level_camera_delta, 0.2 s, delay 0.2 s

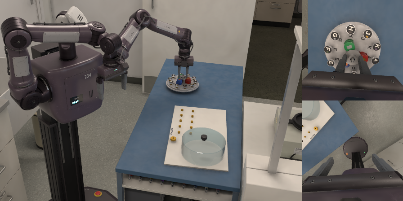R -147 736 1308, 0 100 0, -71 0 -71, 110. L 204 996 1978, 0 100 0, 100 0 -4, 33. Base. Camera 1952, 1 51 86, 100 -1 0

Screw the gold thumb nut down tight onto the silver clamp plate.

R500500500500500500500 L500484498500500500504 B500500500
